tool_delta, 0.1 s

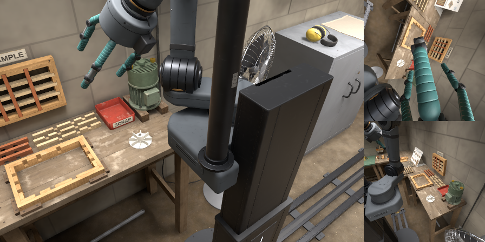R -199 352 620, -57 79 22, -79 -46 -41, 107. Base. Camera 915, 1 64 77, 100 -1 0

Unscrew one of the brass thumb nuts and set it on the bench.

R468478522505503547493
